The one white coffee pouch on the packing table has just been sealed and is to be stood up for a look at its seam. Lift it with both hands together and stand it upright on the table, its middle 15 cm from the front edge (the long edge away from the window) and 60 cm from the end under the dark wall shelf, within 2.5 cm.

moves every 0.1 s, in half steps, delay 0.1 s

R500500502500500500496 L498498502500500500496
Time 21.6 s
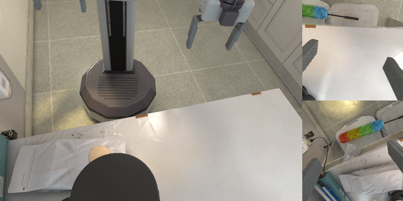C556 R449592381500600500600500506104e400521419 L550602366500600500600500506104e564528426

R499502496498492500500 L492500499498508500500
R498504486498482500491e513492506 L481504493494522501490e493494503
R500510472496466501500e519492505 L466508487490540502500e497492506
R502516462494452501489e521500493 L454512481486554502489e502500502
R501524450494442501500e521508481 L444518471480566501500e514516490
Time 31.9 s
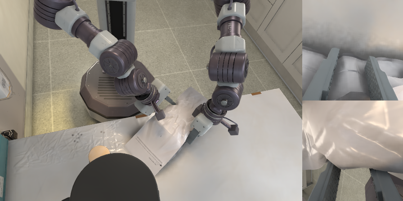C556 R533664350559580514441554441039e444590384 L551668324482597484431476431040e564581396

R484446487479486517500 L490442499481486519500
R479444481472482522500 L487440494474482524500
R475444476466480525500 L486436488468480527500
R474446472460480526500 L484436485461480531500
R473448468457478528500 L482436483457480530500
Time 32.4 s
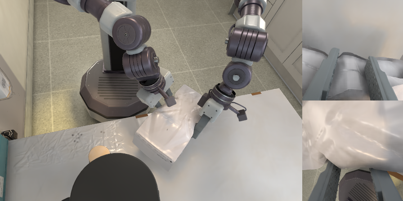C556 R529652345541591502443527423039e451574388 L550654321469586459449449431040e583579409

R471454467456480526500 L480442483455482530500
R471460465454480525500 L479446481455482528500
R471466463454480523500 L481454481454482525500
R471472463452480521500e510480512 L479458481452482525500
R471478461453482519500e496494501 L480466483452484523500
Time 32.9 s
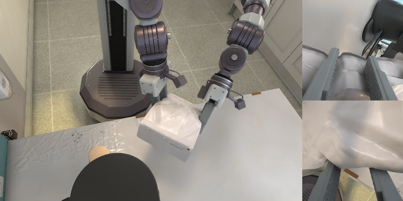C556 R521642336521593470457481412039e457559395 L546641316462554424476416452040e599590426

R472480459451482519500e493504495 L479468481450484521500
R472484457451482519500e491506493 L477472478450484521500
R472488457451482517500e486514488 L477476480451484519500
R470488455452482513500e475522480 L475478478449484517500
R470490457454484511500e469532475 L475482478452484513500
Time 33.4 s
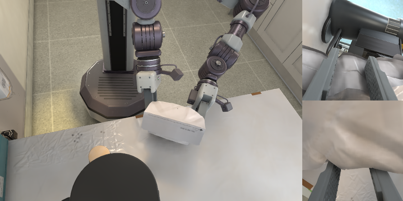C556 R514640325514575436478439424039e453558394 L542635310469510405497401490040e599606429

R472492459460488508500e467532477 L473484478460486510500
R473492462467488505500e475526480 L473488480466490509500
R475490466475492504500e474526482 L473490480475492506500
R476492472484494502500e468528481 L472492482481494503500
R486494484492496501500e478522487 L480492487
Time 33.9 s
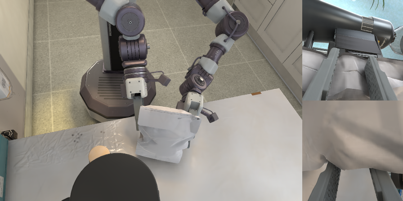C556 R507639314516555418489419443039e445564388 L537633304480481404504402519040e587623420

R495494495496498499500e493510495
hold
L493496505
hold
hold
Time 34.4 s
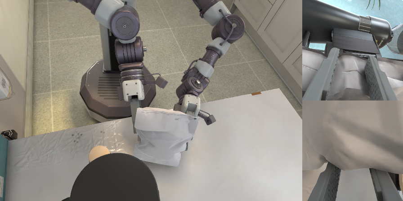C556 R506639312517554417490417444039e442566387 L536632303481478404504402521040e584625418

L492496501498502500500
hold
hold
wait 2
R499502504 L493504503
R501512504 L493512503
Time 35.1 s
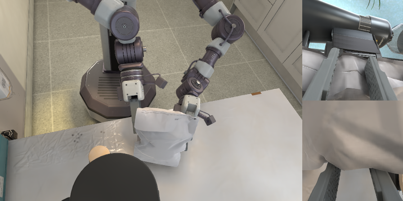C556 R505639312517554417490417444039e442566387 L536633302480478404504402522040e584625418

R501522504 L491522503
R502524502 L492524501
R501524504 L494524501
R501518504 L493518503
R501510504 L491512503
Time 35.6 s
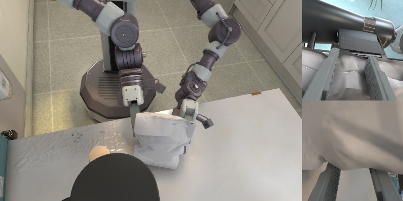C556 R505645312517554417490417445039e443571386 L536639302480478404504402521040e581629418

R501504504 L491504503
hold
hold
hold
R495496505500500500507 L498498502500500500506
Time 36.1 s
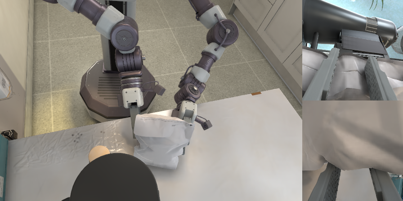C556 R506647312517553417490417445038e443572386 L536641302480478404504402522040e580630418

R491496507500500500515 L502498502498500500514
R489494508 L506498503
R484496510500498498517 L510500503500502498514
R479496507 L516500502
R474496508500500500506 L518498501500500500506
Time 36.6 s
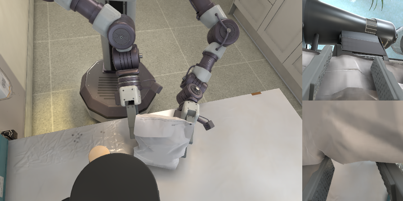C556 R503646313518553417489418444060e441571385 L538641302480478405504402522061e581630418

R476492513 L519498505
R477488519500500500505 L520496513498500500505
R479478529 L520496527
R480468537 L518496539
R483462544 L515496547
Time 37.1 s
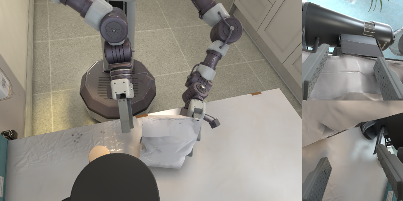C556 R497643318518553417490417444070e436567385 L543642306479478405504402522070e585629421

R487460545 L513496548
R491468535 L508498540e518494517
R492478525 L504496529
R494488513 L500496516
hold
